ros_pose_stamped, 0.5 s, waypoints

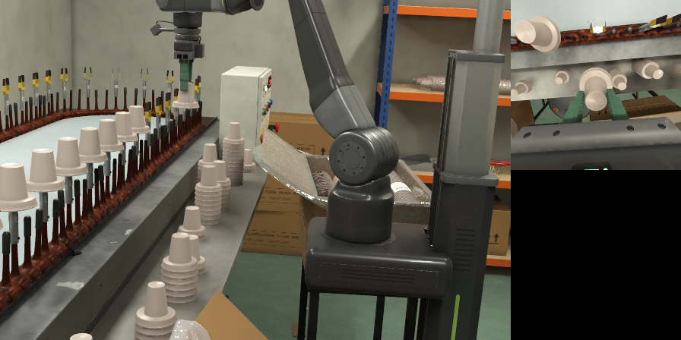R 526 -347 252, 0 0 -100, 0 -100 0, 35. Base. Camera 156 1491 454, 9 -97 -22, -99 -10 5
pose: {position: {x: 0.5265, y: -0.3470, z: 0.2517}, orientation: {x: -1.000, y: 0.000, z: 0.000, w: 0.002}}
gripper: {position: 0.0354}
base: {forward: 0.0000, left: 0.0000, turn_left: 0.000}

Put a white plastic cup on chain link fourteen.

pose: {position: {x: 0.6228, y: -0.3598, z: 0.2728}, orientation: {x: -1.000, y: 0.000, z: -0.001, w: 0.002}}
gripper: {position: 0.0321}
